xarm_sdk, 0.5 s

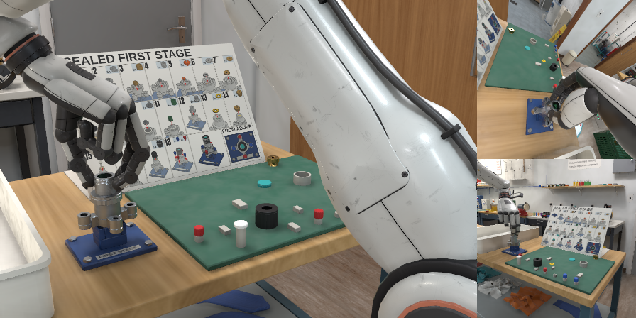R 624 52 124, 2 -1 -100, -55 -83 -1, 24, tips 22 45 176, 34 90 178, 8 91 177, -14 58 82, -31 59 74. Base. Camera -97 340 406, 75 -57 -32, -61 -79 0
arm.set_servo_cartesian([624.0, 52.0, 124.3, -179.6, -1.2, -33.7])
arm.set_gripper_position(152)
arm.move_thumb(21.6, 44.6, 176.2)
arm.move_index(33.9, 89.6, 177.8)
arm.move_middle(8.4, 91.1, 177.4)
arm.move_ring(-13.8, 58.4, 81.8)
arm.move_little(-31.1, 58.8, 73.8)
base.move(0.0, 0.0, 0.0)

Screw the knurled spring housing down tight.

arm.set_servo_cartesian([622.3, 52.5, 123.8, -180.0, -0.5, 10.3])
arm.set_gripper_position(212)
arm.move_thumb(22.1, 39.5, 176.3)
arm.move_index(33.8, 95.0, 177.9)
arm.move_middle(8.3, 95.2, 177.4)
arm.move_ring(-13.8, 58.4, 82.9)
arm.move_little(-30.8, 58.6, 74.7)
base.move(0.0, 0.1, 0.0)
